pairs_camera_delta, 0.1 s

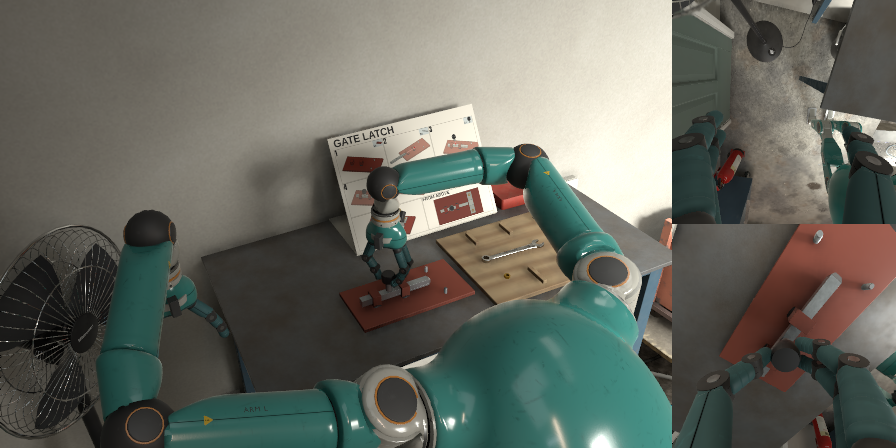R 115 115 1381, 7 83 55, 88 20 -42, 24, tips 0 -21 146, 12 20 147, -12 20 148. L -260 209 1045, 7 83 55, 86 -33 40, 126, tips 0 75 145, 12 -74 147, -12 -74 147. Base. Camera 942, -7 -83 -55

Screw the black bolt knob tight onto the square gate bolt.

R: position x=+1 y=+0 z=+1 rotation rx=+1.2 ry=+14.5 rz=+9.7 grip=-16 thumb thumb_x=+0 thumb_y=+18 thumb_z=-10 index index_x=+0 index_y=-13 index_z=-7 middle middle_x=+0 middle_y=-14 middle_z=-8 | L: position x=+0 y=+0 z=+0
